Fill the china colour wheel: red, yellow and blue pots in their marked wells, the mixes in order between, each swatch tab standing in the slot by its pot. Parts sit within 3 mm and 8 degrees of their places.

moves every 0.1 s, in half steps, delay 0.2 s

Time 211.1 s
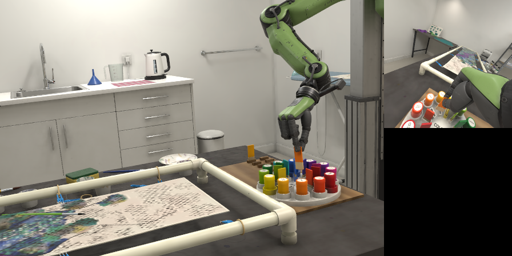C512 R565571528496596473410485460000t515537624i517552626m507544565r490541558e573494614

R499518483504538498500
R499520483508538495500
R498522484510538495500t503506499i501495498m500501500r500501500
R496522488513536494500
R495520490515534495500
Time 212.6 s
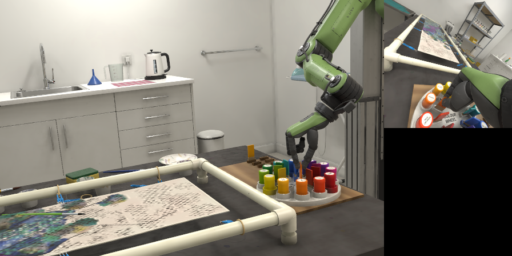C512 R564580523491599494402492516000t516538624i517553626m507545565r490542558e595517594

R496506502500500500500
R499510502
R500512500499500497500
R500508500
hold
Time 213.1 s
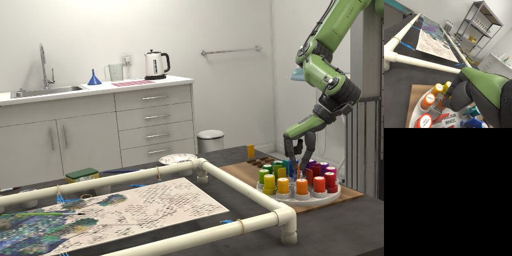C512 R563582523491599495402492517000t516538624i517552626m507545565r490542558e595517594

R500500500t499506498
hold
hold
R502496501500500500500
R502492501
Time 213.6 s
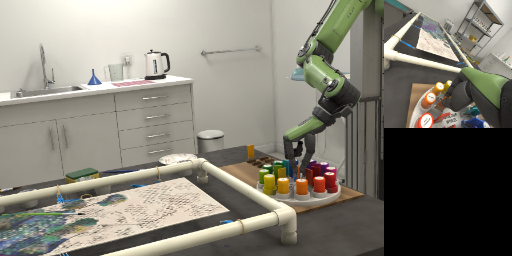C512 R563583523492600495402493518000t516538624i517553626m507545565r490542558e595518594

R500488500499500502500
R500486500
R502488501502500501500
R502490501502500501500
R501494498
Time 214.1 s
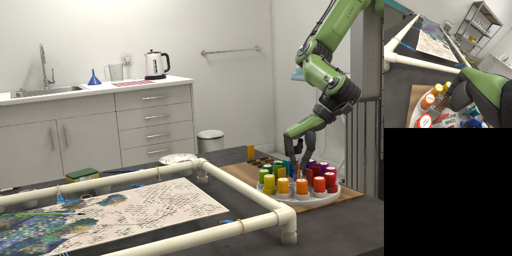C512 R563580523490599494402492518000t516538624i517553626m507545565r490542558e595517594

hold
hold
hold
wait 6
R501502498501500498500
R500508496
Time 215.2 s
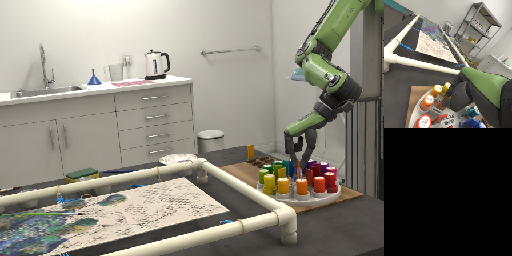C512 R563580523490599495402491517000t516538624i517553626m507545565r490542558e594517594

R500510496501502498500
R498510499
R500512500499500497500
R499514502
R500510500
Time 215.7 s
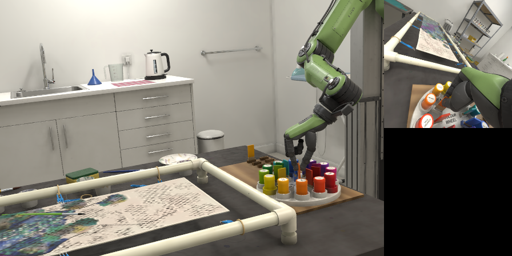C512 R563582523492600495402493518000t516538624i517553626m507545565r490542558e596518593

hold
hold
hold
hold
hold
R501502503
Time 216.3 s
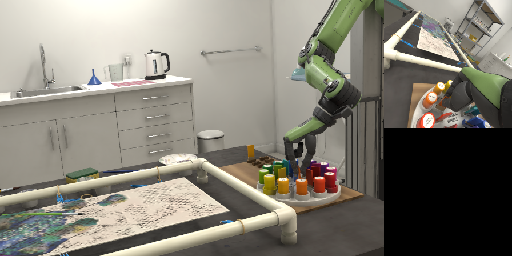C512 R563583523493600495402494518000t516538624i517553626m507545565r490542558e596518593

hold
hold
hold
R500502500t500510496i502488495
R500506500t500517493i503482492
R500510500t501519492i503481491m500500499r500500499
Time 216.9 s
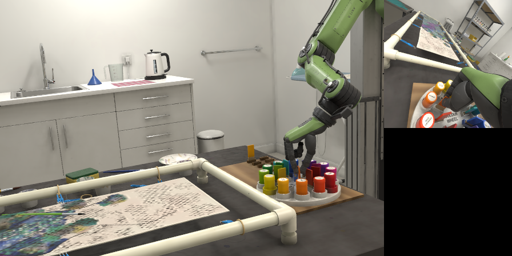C512 R563584523493600495402494518000t516538624i517552626m507545565r490542558e596518593

R502514501499500497500m500500498r500501498
R502514501t501518493
R501514503
R499510502
hold
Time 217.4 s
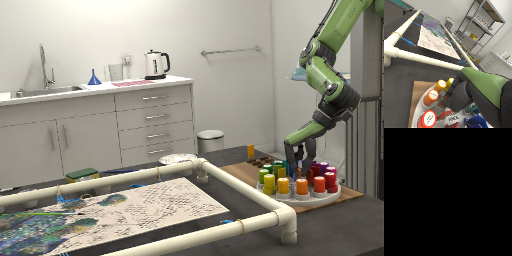C512 R563586523494600495402495518000t516539624i517551625m507545563r490543556e597518592

hold
R499508502t501522491i504478489
R499510502501500498500t503527487i506473485
R499512502t503528487i506472485
R498516503i506472484
hold
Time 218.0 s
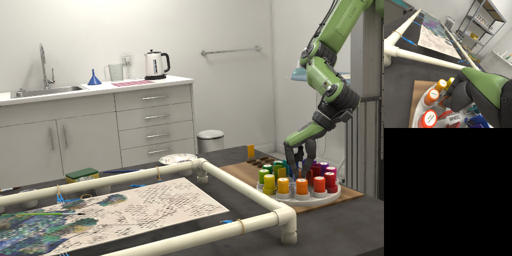C512 R563587523494600495402495518000t515539623i517551625m507545563r490543556e598519592

hold
R498516503501500498500t502521491i504478489
R498518503t501507497i502492497
Rt500499500i500501500
R499510502t500498500i499502500
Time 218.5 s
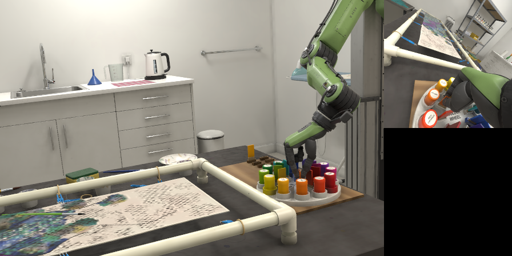C512 R563588523495600494402496518000t515539623i517552625m507545563r490543556e598519592

Rt500497500i499503500
R502496501t500497500i499504500
R502492501496494502500t500495500i499507500m500500502r500498504
R499488502491486503500t500495501m500499507r500499505
R498482503485476505500t500495501m500499505r500499505
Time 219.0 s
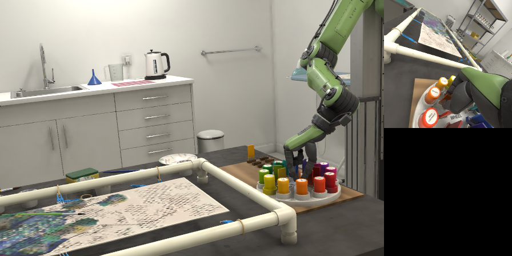C512 R564588523495600494401496516002t515534623i516557625m507545564r490543557e598519593

R500476504481470507500r500499505
R502470504480468506500t500501500m500499504r500499504
R502466504481466504500t500503500r500499503
R501466503483464504500
R499466502486464503500m500501502
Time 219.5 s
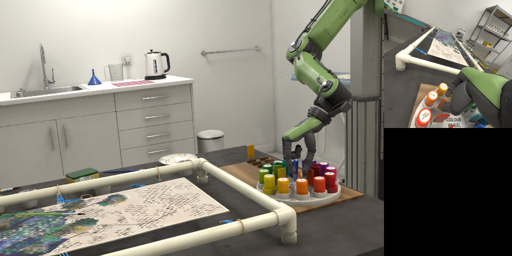C512 R563581523494597477401492492005t515531624i516561625m507543572r490541565e587512607

R499466502487462501500r500500501
R498468503490462501500
R495476511496462500500
R495484516501462498500
R492490516505462496500
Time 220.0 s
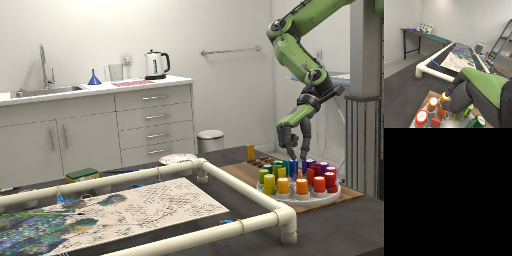C512 R563573524502594467409488460005t515533624i516561625m507543574r490540566e573493613

R490492515507462493500
R487496516511462490500
R487498516513464487500
R489500517514466485500
R488500518516466486500
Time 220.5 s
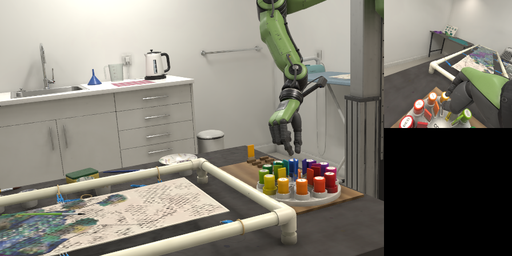C512 R561572529519596478428498431005t515533624i516561625m507543574r490540566e565472606

R488500523517468485500
R488500530515470484500
R488500540514472483500
R486498551514472483500
R486498562512470482500
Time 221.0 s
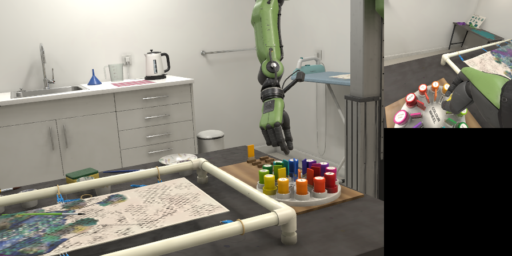C512 R558572536536593498451517415005t515533624i516561625m507543574r490540566e564464599

R486498574510470480500
R486498584505468482500
R485496593499466483500
R485494593493466486500
R485492593488464490500
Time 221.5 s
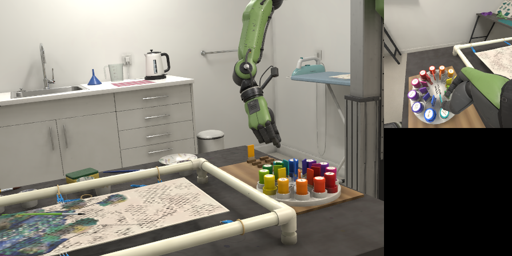C512 R555571557548587516480528406004t515533624i516561625m507543574r490540566e564466604

R484494595483464494500
R485494597479466496500
R484494602477468499500
R482494605476468504500
R482496610478470508500
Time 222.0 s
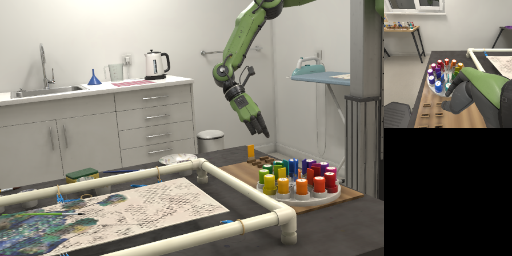C512 R550569582546587516511512401004t515533624i516561625m507543574r490540566e565472617

R483498611478472512500
R486508607478476516500
R490520596477480521500
R496540562478486526500
R503556525479492529500
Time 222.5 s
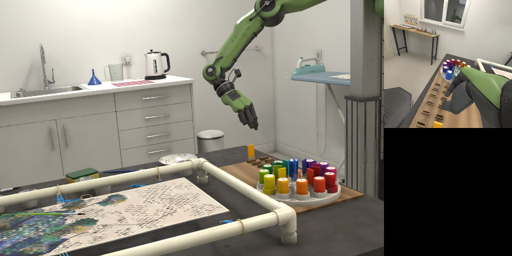C512 R545571610532595506533495406004t515533624i516561625m507543574r490540566e569478631

R505556503484496525500
R503546499490498520500
R501524498495500511500
R502508501
R500500500
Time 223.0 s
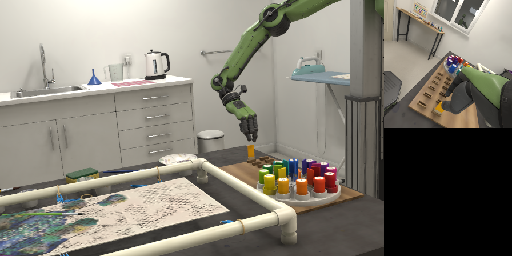C512 R545583612513599494539490408004t515533624i516561625m507543574r490540566e574486637

hold
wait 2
R502514501500502504500t500505500i500495500
R502526501499506509500
R503528499499506509500t500505500i501495500
R502520501500504507500t500505500i501495500
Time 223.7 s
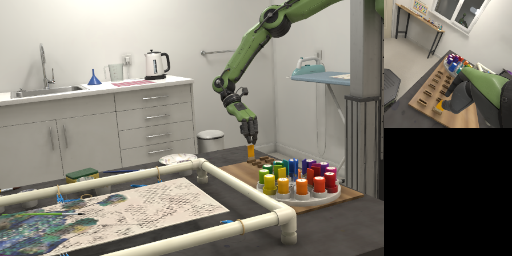C512 R545586613510599494537491408000t515536624i516558626m507543574r490540566e575487638

Rt500504500i501495500
R500504500t500501500i500497500
Rt501505498i501495498m500500499r500500499
R500498500t501507497i501493497m500500497r500500497
R497482498503500492500t500509497i501492497
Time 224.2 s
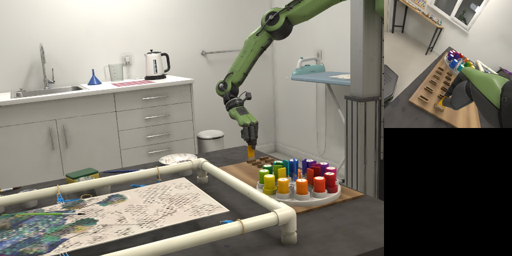C512 R545589613506600494536492407000t515539625i516554626m507544574r490540566e576489638

R491462496507502485500m500500497r500500497
R485440490512502477500m500500497r500500497
R483428486517504473500t501508498m500500497r500500497
R483426470521508471500
R487432454523512472500m500500497r500501498
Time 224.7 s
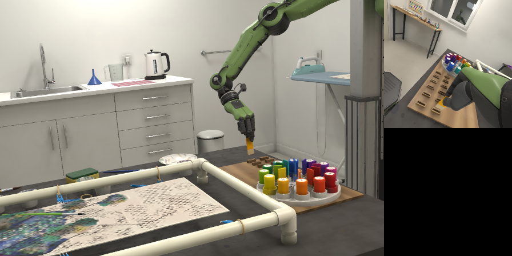C512 R543578611521598502533495406000t515540624i516554626m507544568r490540561e571482634

R493446426521516475500
R497462408520520480500
R502474397520524484500
R502480397520526487500
R505486396522526492500
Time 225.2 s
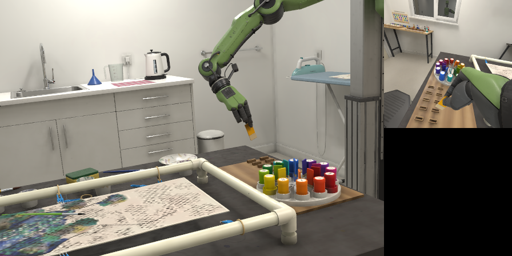C512 R542565592542590515518508402000t515540624i516554626m507544566r490541559e566473620

R505490396524528499500
R503498395523528505500
R503504392517526514500
R502508390509522520500
R501508391503520525500
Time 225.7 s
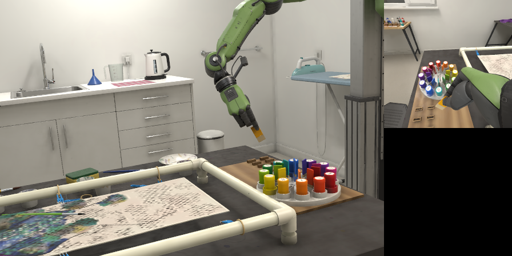C512 R543563565546586521494527404000t515540624i516554626m507544566r490541559e564465604

R504506398497518527500
R504504405492516528500
R506504416487516527500
R507502426485516526500
R508502439487516525500
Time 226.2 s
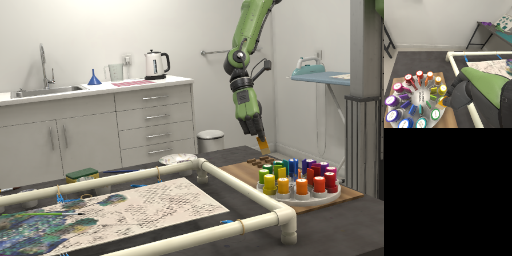C512 R543565539527595513473520406000t515540624i516554626m507544566r490541559e565460593

R511500450487516525500
R512502463488518523500
R515500474488518523500
R515500484487520520500
R516500494488520518500
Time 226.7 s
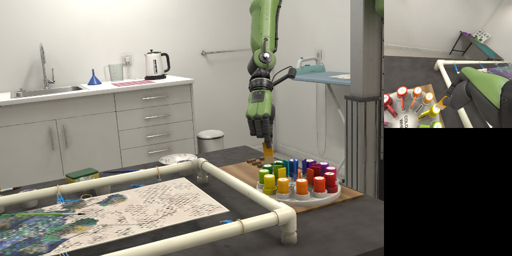C512 R545565526507600499456502410000t515540624i516554626m507544566r490541559e565459591

R518500502491522518500
R520498510491524518500
R522498517490526515500
R523498524491526513500
R523496531492530512500t502507498m500501500r500501499
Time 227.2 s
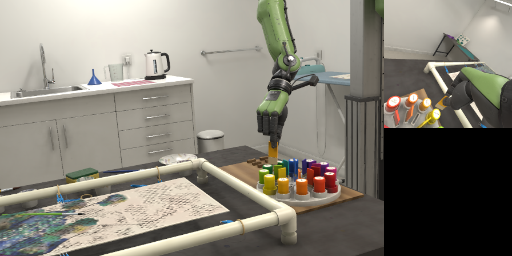C512 R550565526490599490440486422000t515540624i516554626m507544566r490541559e565463596

R523494534491532511500
R523496534490536508500
R523496531491536503500
R521498526492536502500
R517498518490536501500
